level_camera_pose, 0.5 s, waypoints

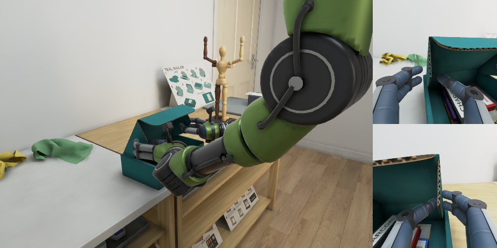R -21 308 884, -87 0 49, 49 0 87, 0, tips 0 3 141, 12 21 146, -12 19 145. L -119 300 701, -65 7 75, 76 7 65, 28, tips 0 13 143, 12 -32 146, -12 -32 147. Base. Camera 436, 0 32 95, 100 1 0
R495577471413500549549500587000t500500500i500500500m500500500 L470575425435507575576507565028t500500500i500500500m500500500 B500500500

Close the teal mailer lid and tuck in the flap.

Rt500505497i500495498m500490497 L473566409440526576579533551034t500513502i500506500m500507500
